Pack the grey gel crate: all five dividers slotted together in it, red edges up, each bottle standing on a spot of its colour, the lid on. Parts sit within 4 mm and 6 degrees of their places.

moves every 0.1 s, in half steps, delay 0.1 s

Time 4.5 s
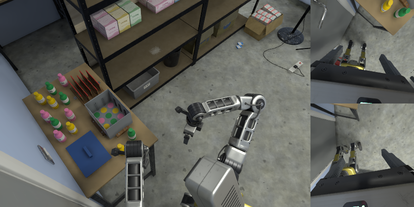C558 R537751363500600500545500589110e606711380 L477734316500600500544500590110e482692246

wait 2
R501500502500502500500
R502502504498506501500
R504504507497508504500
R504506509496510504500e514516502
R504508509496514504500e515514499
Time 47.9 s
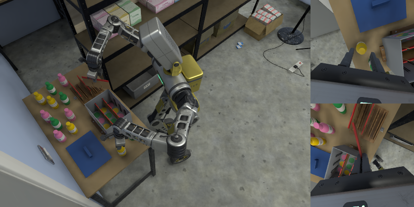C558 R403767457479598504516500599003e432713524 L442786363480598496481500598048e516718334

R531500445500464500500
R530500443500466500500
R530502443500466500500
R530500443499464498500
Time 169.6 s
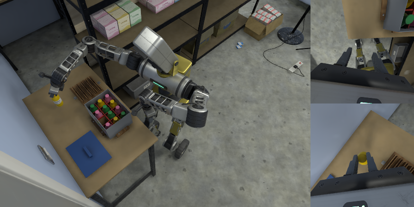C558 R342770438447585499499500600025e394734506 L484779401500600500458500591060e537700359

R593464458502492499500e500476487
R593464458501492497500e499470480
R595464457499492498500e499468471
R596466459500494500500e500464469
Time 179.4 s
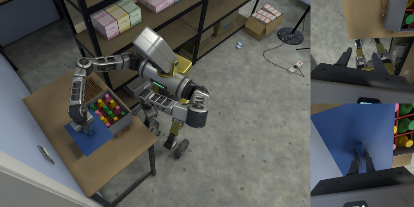C558 R401778387499600500576500565017e394726461 L484779401500600500458500591060e538700359

R548500597e483498587
R549500599e489498586
R548500597
R545502591
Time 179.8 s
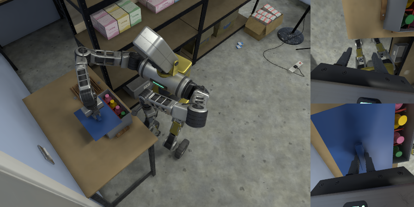C558 R412778408499600500576500565017e392726480 L484779401500600500458500591060e537700359

R537504573
R525508550
R512506525500500500500
hold
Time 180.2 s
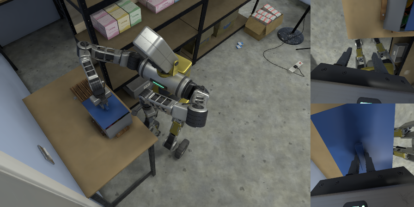C558 R419780423500600500576500565017e391729489 L484779401500600500458500591060e538700359

hold
hold
hold
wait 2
R500512500
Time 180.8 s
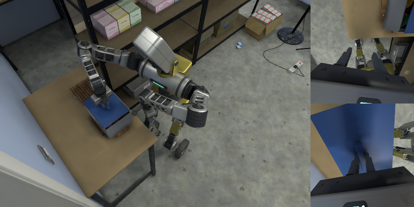C558 R419780423500600500576500565017e391729489 L484779401500600500458500591060e537700359

R500524500
R501528502
R501526502
R503516501
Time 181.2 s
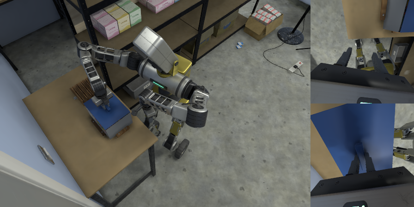C558 R419786423500600500576500565018e391731489 L484779401500600500458500591060e537700359

R500504500
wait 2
R500502500502500499522
hold
R500500500
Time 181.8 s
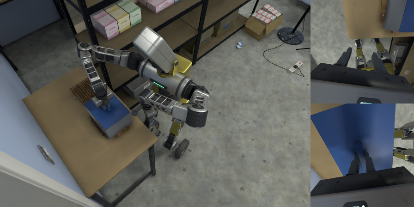C558 R419786423500600501576500565037e391731489 L484779401500600500458500591060e537700359

R500496500
R499480503
R499460507500500500507
R500440522e508480525
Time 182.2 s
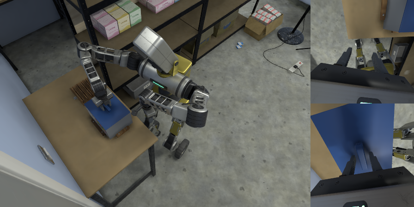C558 R419783423500600501576499565047e391730490 L484779401500600500458500591060e537700359

R500428540500500500513
R499428556
R498434559
R500448549
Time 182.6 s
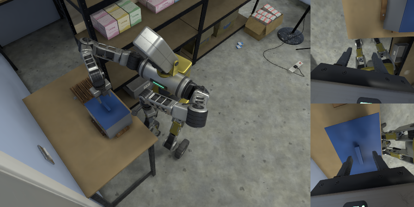C558 R419766434500600500576500565059e394728500 L484779401500600500458500591060e538700359

R499464534
R500482518
hold
hold
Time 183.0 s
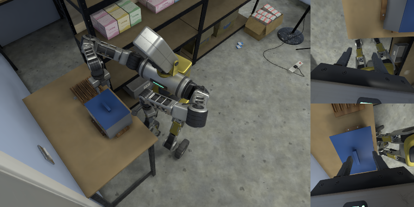C558 R419761439500600500576500565059e394729503 L484779401500600500458500591060e538700359

hold
hold
hold
hold
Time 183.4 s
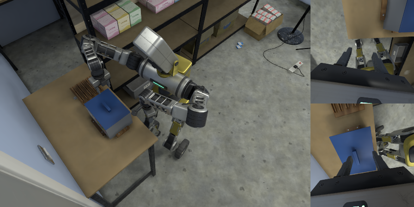C558 R419761439500600501576499565059e394728503 L484779401500600500458500591060e538700359

hold
hold
hold
hold
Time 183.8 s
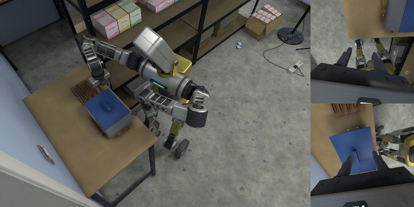C558 R419761439500600501576499565059e394728503 L484779401500600500458500591060e538700359

done
